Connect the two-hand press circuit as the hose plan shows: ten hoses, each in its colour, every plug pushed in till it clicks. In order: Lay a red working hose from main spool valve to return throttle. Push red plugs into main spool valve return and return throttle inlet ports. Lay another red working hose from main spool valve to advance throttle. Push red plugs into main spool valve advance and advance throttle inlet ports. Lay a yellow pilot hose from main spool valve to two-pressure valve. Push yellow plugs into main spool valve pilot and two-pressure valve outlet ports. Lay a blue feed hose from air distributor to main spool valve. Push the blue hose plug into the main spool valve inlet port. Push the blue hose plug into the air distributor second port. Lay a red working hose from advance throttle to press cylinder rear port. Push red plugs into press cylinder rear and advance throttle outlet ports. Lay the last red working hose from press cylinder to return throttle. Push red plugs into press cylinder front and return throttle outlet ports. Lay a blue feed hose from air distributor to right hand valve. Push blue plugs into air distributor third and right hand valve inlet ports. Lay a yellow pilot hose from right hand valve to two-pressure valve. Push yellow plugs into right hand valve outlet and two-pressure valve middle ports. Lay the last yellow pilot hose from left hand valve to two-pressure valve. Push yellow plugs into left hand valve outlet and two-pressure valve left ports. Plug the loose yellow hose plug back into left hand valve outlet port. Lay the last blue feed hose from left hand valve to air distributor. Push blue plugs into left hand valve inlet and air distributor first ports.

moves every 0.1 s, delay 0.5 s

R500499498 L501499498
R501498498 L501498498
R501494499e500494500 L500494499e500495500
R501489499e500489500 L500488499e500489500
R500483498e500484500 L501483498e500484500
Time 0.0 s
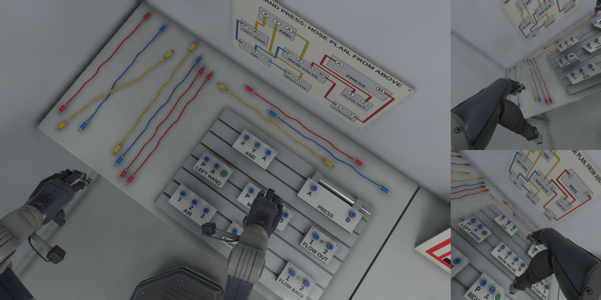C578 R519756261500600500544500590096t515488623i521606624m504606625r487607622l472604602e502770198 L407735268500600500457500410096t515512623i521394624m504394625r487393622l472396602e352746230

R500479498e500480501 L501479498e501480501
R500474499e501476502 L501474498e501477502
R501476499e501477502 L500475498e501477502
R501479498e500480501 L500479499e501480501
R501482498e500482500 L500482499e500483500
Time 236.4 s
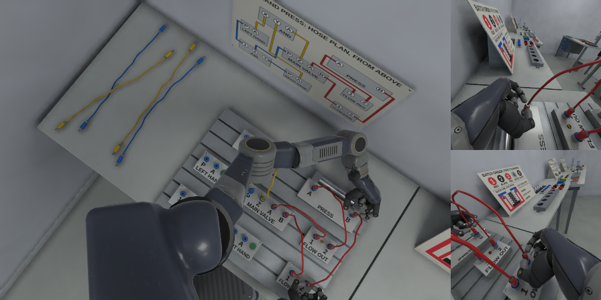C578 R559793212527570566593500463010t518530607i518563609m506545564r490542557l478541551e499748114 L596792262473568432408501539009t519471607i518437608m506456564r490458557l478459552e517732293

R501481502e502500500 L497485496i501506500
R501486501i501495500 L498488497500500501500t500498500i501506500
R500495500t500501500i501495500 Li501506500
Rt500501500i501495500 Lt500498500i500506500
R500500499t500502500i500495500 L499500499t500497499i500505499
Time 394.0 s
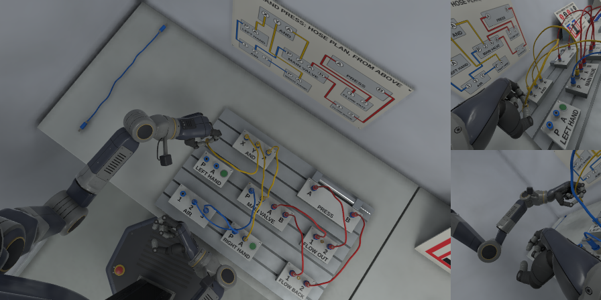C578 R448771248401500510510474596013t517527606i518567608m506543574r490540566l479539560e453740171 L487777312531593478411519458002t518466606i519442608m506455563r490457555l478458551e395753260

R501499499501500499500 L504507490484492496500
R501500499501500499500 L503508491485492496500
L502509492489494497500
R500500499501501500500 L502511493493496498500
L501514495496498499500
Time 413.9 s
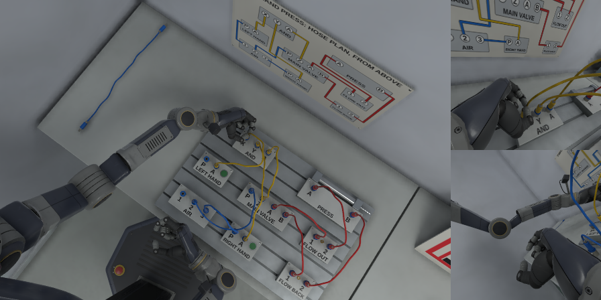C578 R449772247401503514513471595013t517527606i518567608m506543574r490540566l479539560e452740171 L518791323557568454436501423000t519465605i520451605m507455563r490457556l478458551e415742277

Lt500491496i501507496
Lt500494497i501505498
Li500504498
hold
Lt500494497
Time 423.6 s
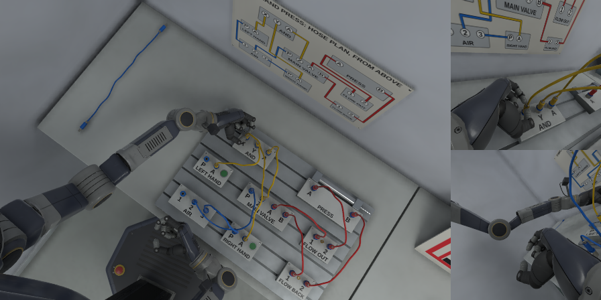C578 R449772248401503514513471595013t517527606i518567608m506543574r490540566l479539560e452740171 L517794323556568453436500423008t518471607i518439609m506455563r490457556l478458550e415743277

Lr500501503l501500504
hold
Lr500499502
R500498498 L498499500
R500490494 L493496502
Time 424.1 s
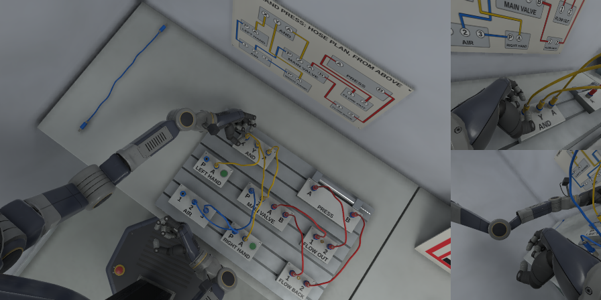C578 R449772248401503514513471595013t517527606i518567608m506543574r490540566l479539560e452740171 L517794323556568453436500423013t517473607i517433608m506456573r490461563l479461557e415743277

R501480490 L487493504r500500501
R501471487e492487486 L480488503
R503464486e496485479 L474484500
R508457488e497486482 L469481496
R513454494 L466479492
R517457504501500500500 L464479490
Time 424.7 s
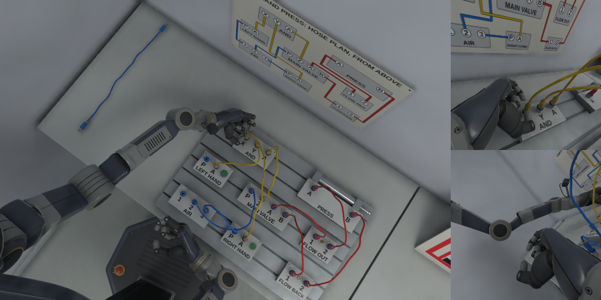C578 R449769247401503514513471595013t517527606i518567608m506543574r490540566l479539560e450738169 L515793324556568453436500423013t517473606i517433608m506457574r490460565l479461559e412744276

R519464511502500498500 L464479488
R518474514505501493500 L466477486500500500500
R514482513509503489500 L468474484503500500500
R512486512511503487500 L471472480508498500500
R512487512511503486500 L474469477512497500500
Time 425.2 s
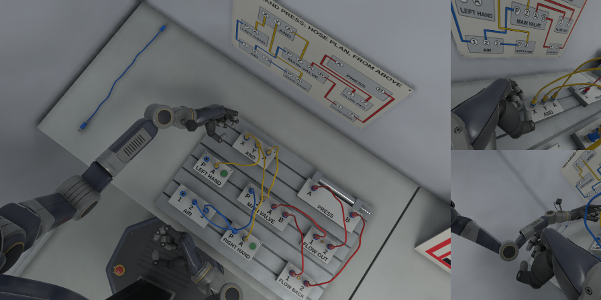C578 R454747242401504514513471595013t517527606i518567608m506543574r490540566l479539560e448732163 L499784322557568454437500423013t517473606i517433608m506457574r490460566l479461559e400750267

R512488512511504486500 L477467476514496500500
R511490512511504486500 L481467475514496500500
R510490512511504485500 L484467474514496500500
R510490511511504485500 L487466474515496500500
R509491509511503486500 L488467474515495500500
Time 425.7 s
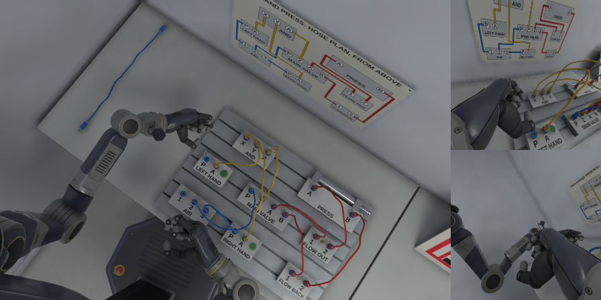C578 R463735250404519519509456589013t517527606i518567608m506543574r490540566l479539560e454739169 L481770314558572462439507421013t517473606i517433608m506457574r490460566l479461559e391754249

R507492508511503486500 L489468475515495500500
R506493508511504485500 L490471477515496500500
R506493507511504486500 L492475479514496500500
R506494506509503488500 L493479482511496500500
R505495505507502490500 L494483487508497500500
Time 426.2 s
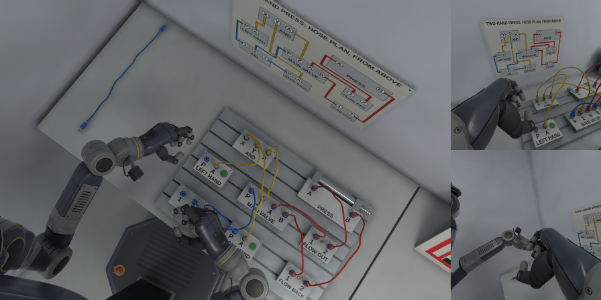C578 R470730257414540532499437578013t517527606i518567608m506543574r490540566l479539560e459744175 L472752302560579489446529421013t517473606i517433608m506457574r490460566l479461559e384752229

R502497503504501495500 L497491493505499500500
hold
hold
R500500500
hold
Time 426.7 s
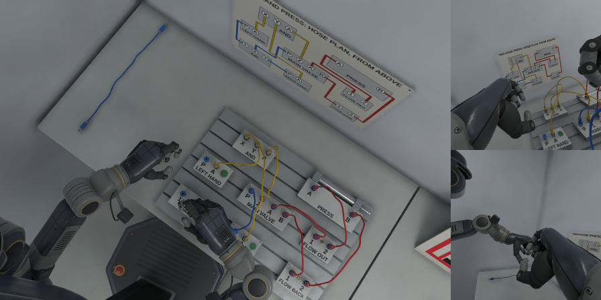C578 R474727262429553545485425565013t517527606i518567608m506543574r490540566l479539560e462747178 L467738292559579514453548426013t517473606i517433608m506457574r490460566l479461559e376747216

hold
hold
hold
B500500501
B503502508
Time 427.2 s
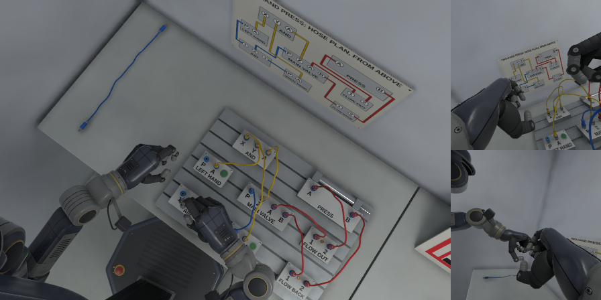C578 R474727263430554547484424563013t517527606i518567608m506543574r490540566l479539560e462747178 L466736291559579517453550428013t517473606i517433608m506457574r490460566l479461559e375746215

B509505519
B515508532
B519510544
B523513554
B527515561
B530517567
B531518572
B532519574
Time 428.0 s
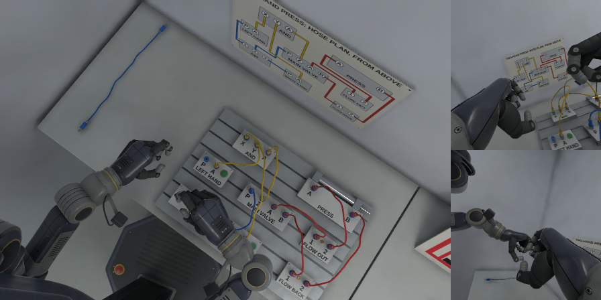C578 R470727270427554542479424562013t517527606i518567608m506543574r490540566l479539560e464747188 L460736298558579521459551424013t517473606i517433608m506457574r490460566l479461559e374746216

B532519573
B530518570
B528516565
B525514557
B521512548
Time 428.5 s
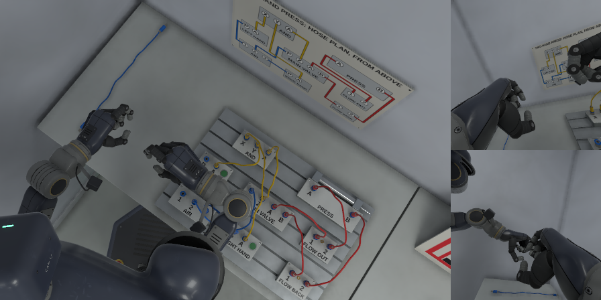C578 R449727297419554522464424555013t517527606i518567608m506543574r490540566l479539560e464747216 L432736321550579535479550416013t517473606i517433608m506457574r490460566l479461559e370746220

B516509538
B511506526
B506503513
hold
hold
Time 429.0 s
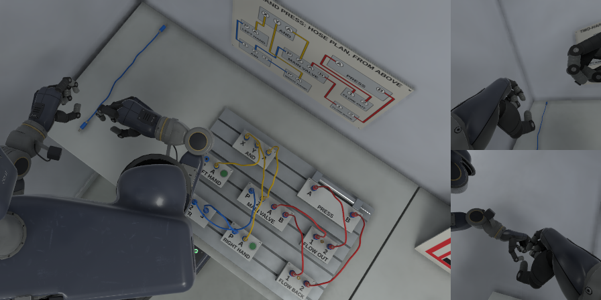C578 R422727317416554501452424544013t517527606i518567608m506543574r490540566l479539560e458747241 L400736336541579546500550414013t517473606i517433608m506457574r490460566l479461559e365746222

hold
hold
hold
hold
hold
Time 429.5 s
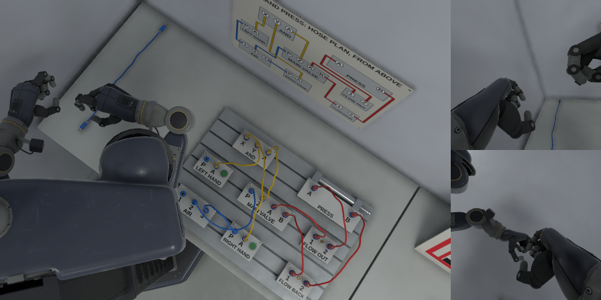C578 R414727320416554495449424541013t517527606i518567608m506543574r490540566l479539560e456747245 L391736338537579549506550414013t517473606i517433608m506457574r490460566l479461559e364746222

hold
R504501511502502496500 L497502502497497503500
R507502524504504491500 L494505506494495506500
R508503534505505488500 L491507509492493508500
R510504541505505487500 L489508510491491509500
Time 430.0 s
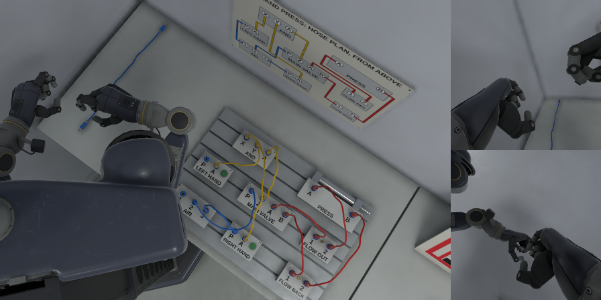C578 R414727320416554495449424541013t517527606i518567608m506543574r490540566l479539560e456747246 L391736338537579549506550414013t517473606i517433608m506457574r490460566l479461559e364746222

R511504545505505487500 L488509511490491509500
R511504546505506486500 L486511511490491509500
R511504547506506486500 L485513511490491510500
R512504546506506486500 L485515510491491510500
R512506546506506486500 L487518509491491509500
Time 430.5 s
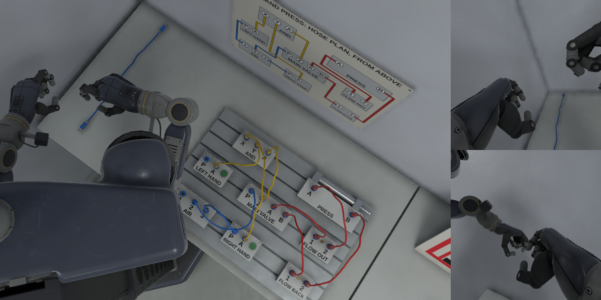C578 R418729332424565504441430540013t517527606i518567608m506543574r490540566l479539560e459752262 L388739340525586544509543410013t517473606i517433608m506457574r490460566l479461559e362751233

R512509545506506487500 L489521507490491509500
R511514544506506487500 L490522505490491510500
R510519542507506486500 L492524503490491510500
R510525539507506486500 L495525501490491509500
R510530536506507486500 L497526498491492509500
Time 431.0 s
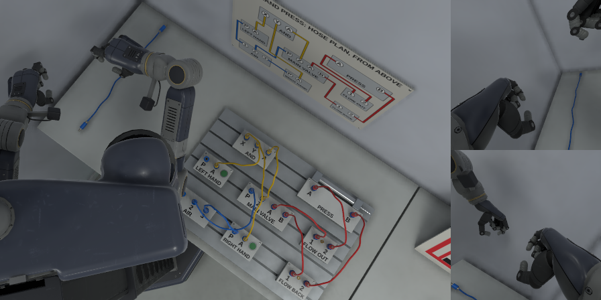C578 R425732360445582517428443540013t517527606i518567608m506543574r490540566l479539560e462754288 L379747347503596529520528406013t517473606i517433608m506457574r490460566l479461559e357754252

R508535532506507486500 L499526496491492509500
R508538528506506486500 L502526495490491509500
R507541526506505486500 L504526493490491509500
R507543526506506486500 L505526492491491510500
R507543525506506486500 L505525492491491510500
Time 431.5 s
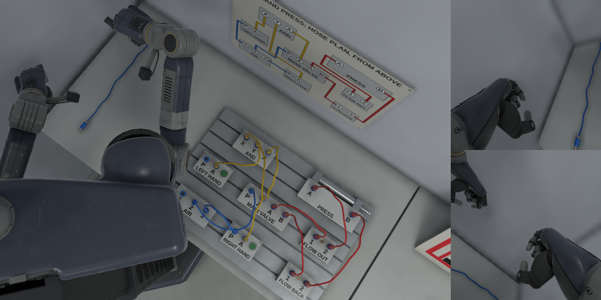C578 R432743385470590531420458543013t517527606i518567608m506543574r490540566l479539560e463751299 L374761348482598509532515407013t517473606i517433608m506457574r490460566l479461559e354754263

R506543525507506486500 L505525492490491509500
R506543525507506486500 L504525492491492508500
R506543525506506486500 L504524492492493507500
R505540523506506486500 L504525491495495504500
R505537521506505487500 L504526490
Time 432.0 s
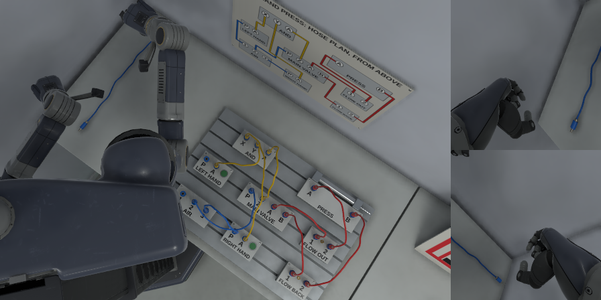C578 R438765402498591542416476549013t517527606i518567608m506543574r490540566l479539560e462751299 L375775345464592487546505412013t517473606i517433608m506457574r490460566l479461559e355752273

R504532517506505487500 L504525489
R504526513505505488500 L504522490
R502520510504503493500 L503518492
R502515507 L502513494
R502508503 L501507496
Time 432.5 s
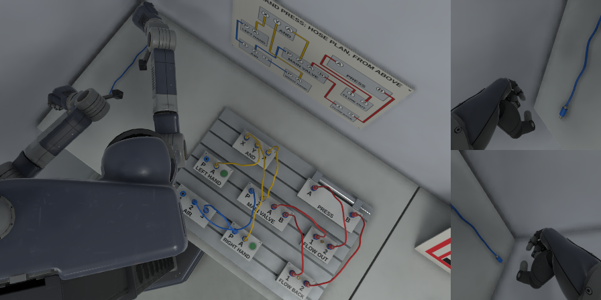C578 R442788417527582550418492556013t517527606i518567608m506543574r490540566l479539560e461750303 L377790340456584470557500418013t517473606i517433608m506457574r490460566l479461559e358751278

hold
R500500498
hold
hold
hold
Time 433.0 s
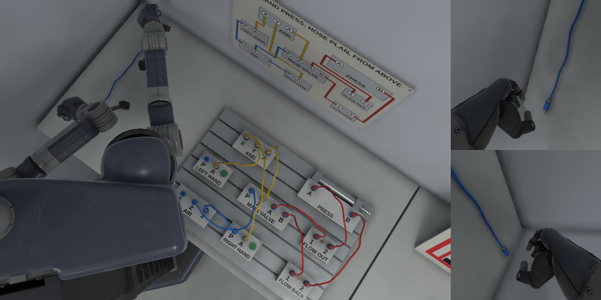C578 R445799424541574553421500561013t517527606i518567608m506543574r490540566l479539560e459748308 L379800336456585470557500418013t517473606i517433608m506457574r490460566l479461559e359751276

R498509499500501499500 L501509500500501500500
R496518499 L502519501
R495523499500501500500 L502524501500501500500
R496524500 L502524501
R498521499 L501520501
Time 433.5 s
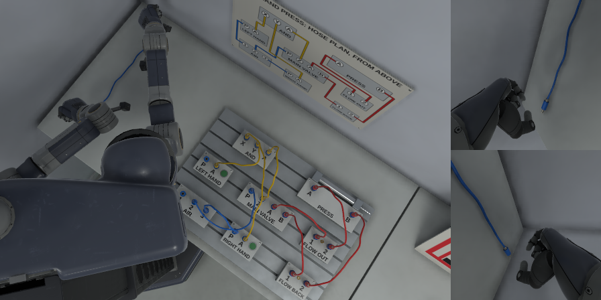C578 R445800424540574553421500561013t517527606i518567608m506543574r490540566l479539560e459748308 L379800336456585470557500418013t517473606i517433608m506457574r490460566l479461559e359752276

R499515499 L500515500
R500508498 L500508498
L500502498
hold
hold
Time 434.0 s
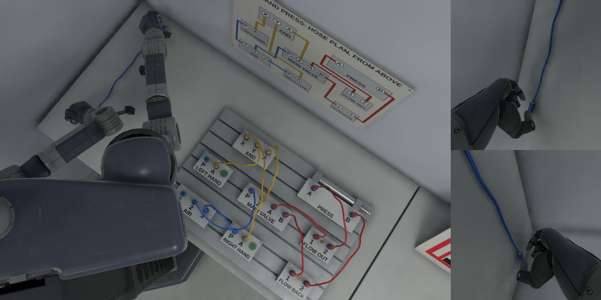C578 R443812425542574552422500562013t517527606i518567608m506543574r490540566l479539560e457746311 L380812337455584470556500417013t517473606i517433608m506457574r490460566l479461559e360751278

Rt500504500i500496500 Lt500496500i500504500
Rt500505500i500495500 Lt500495500i500505500
hold
Ri501495500 Li500505500
Ri500495500 Li500505500
Rt500501500 Lt500499500
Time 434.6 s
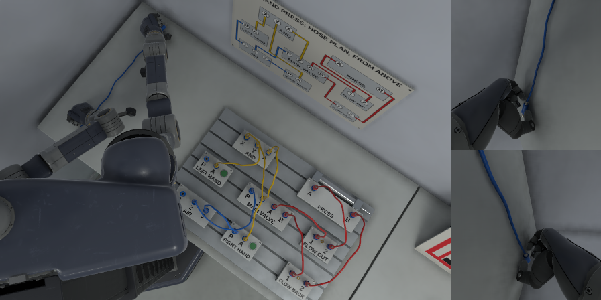C578 R443814425541574553421500562013t517527606i517567608m506543574r490540566l479539560e457746312 L380814337456585470556500417012t517472606i517433608m506457574r490460566l479461559e361751278

Rt500502500i500495500 Lt500498500i500505500
Rt500503500i500495500 Lt500501500i500501500
Rt500504500 Lt501497498i501504498m500500499r500499498l500500499
Rt501502499i501498499m500500499l500500499 Lt501493496i501506496m500500497r500500497l500500497
Rt501505497i501495497m500500497r500500497l500500497 Lt501492496i501507496
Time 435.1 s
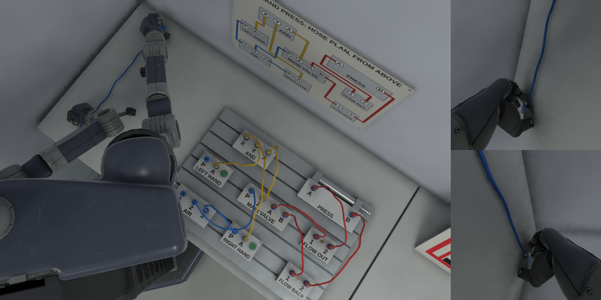C578 R443814425541574553421500562005t517532606i518560608m506543574r490540566l479539560e457746312 L380814337456585470556500417004t517468606i518440608m506457574r490460566l479461559e361751278

Rt502508495i502492495l501500497 L500500500t501494498i501505499m500500497r500500497
Rm500500497r500500497 Lt500497499i500503500m500500497r500500497l501499498
R500501498t501509496i502491496m500500497r500500497l501501497 Lt501496498m500500497l501499498
Rm500500497 L500500500t501495498i500504499m500500497r500500497l501499498
Rm500500497r500500497 Lt501494497i501505498m500500497l500500498
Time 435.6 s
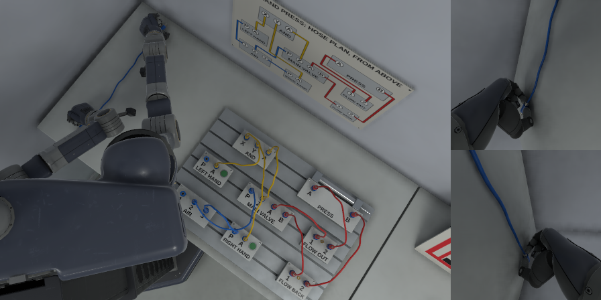C578 R443814425541574553421500562002t517534606i519558608m506543573r490540565l478539559e457746312 L380814336456585470556500417002t517466606i519442606m506457571r490460563l479461557e361751278

R499502497m500500497r500501497l500500498 L500500500t501493496i501506497m500500497r500499497l500500498
Lt501492496i501507497m500500497l500500498
R500502497i500491495m500500497r500501497l500501498 Lt502491495i502507496m500499498r500499498l500499498
L500500500m500499498r500499499
Lt502490495i502509496
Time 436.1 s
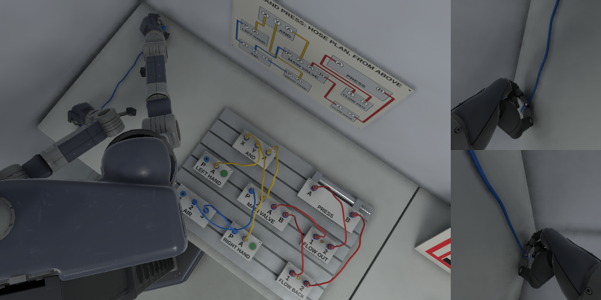C578 R443813425541574553421500562001t518534606i520557608m507543568r490540560l479540555e457746312 L380814337456585470556500417002t517466606i518442607m506457567r490460559l479460554e361751278

Rm500501498r499501499l500501499 Lm500499499r499499499l500499499
hold
R500500498 L501500500
R498492496m500501499r500502499 L501494501i500508496r500498499
R496482494500501500500 L502487502
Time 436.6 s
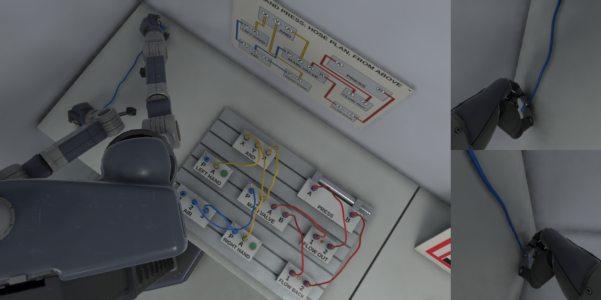C578 R443814424541574553421500562002t517534606i518557608m507543565r490541557l479541552e457746312 L380814337456585470556500417002t518466606i520443607m506456563r490459557l478459551e361751278

R495474494501503504500t501507497i501494497l500500499 L502479501t501493497i500505498
R495472493502505508500t501504498i501496498 L503473500t501495497i501503499
R494470493503508511500m500500501 L503468498r500500501e496499503
R493468493503510514500t500504498r500499501l501500501 L503465498500501500500e496499503
R493467493503510515500 L502466497501503497500i500504498e495501497
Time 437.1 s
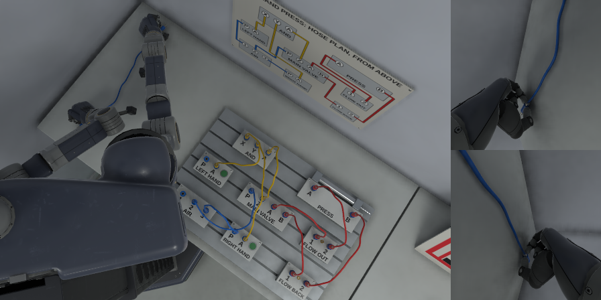C578 R442810423542574552422500562002t518534606i518557608m507545562r490543556l478542551e457747309 L380811338456585470555500417002t518466607i518443607m506455563r490457556l478458551e361751279

R492467493504510515500 L501468496501504494500t500494497i500505498
R492466493504510515500t500505497i501495497 L501469495502506491500t501493496i501506497
R492466493503510515500t500505498 L501470494503508490500t501494497i501505498r500500499
R492466493503511515500t500504498i500496498 L500470494503509489500t501495498i501504499
R492467492503511515500 L500470495503508489500t501494497i501505498
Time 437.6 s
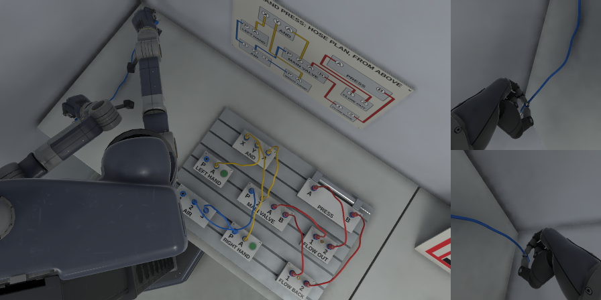C578 R439794420532580550434480573003t518534606i519557608m506545563r490543556l478542551e455751300 L382794337457586472554499416002t518466606i519443608m506455563r490457556l478458551e359751278

R493467491504510515500 L501470495503508489500t501493496i501506497
R494468490504510515500 L502471496502509489500t501492496
R496468488503510515500 L502471496502509489500t501493496
R497468486503510515500 L503471496503508489500t500495498i500503499
R498469484503511515500 L504471497503508489500
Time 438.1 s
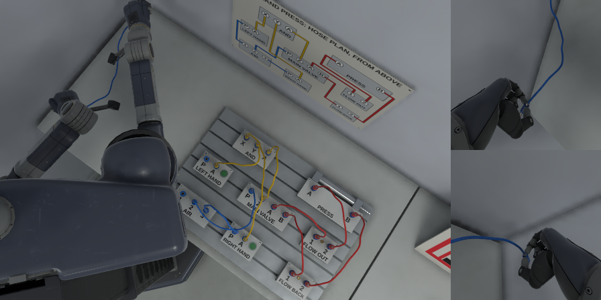C578 R434775416518584551459459582003t518534606i518557608m506545563r490543557l478542552e452752294 L383777335472594482540495409002t518466606i519443608m506455563r490457556l478458551e355753269

R499470483504511516500 L505470498503508489500r500500501
R501471481504510516500i501495497 L505471499503508488500m500500501l500501501
R503472480503510515500t500506498i501494497 L506472499502509488500
R504474478503510515500t500507497r500501499l500500499 L507471499502509489500
R504475476503510515500t501508496i502493496 L507471500503508489500
